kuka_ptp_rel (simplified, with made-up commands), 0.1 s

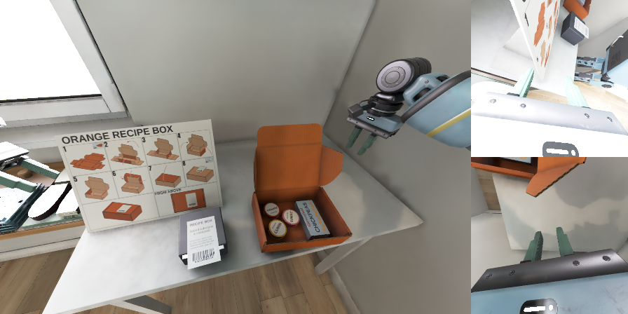R joints 116 46 -69 71 81 -107 -94, 603 -382 195, 0 0 -100, 89 46 0, 28. L joints 109 73 -73 62 133 -105 -69, 476 498 189, -5 -75 -65, -90 -25 35, 60. Torso joints 371. Base. Head 0 41. Camera 211 0 500, 75 0 -66, 0 -100 0

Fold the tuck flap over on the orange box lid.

L: PTP_REL {A1 2.78, A2 0.43, A3 1.61, A4 2.37, A5 -3.43, A6 -1.01, A7 1.46}
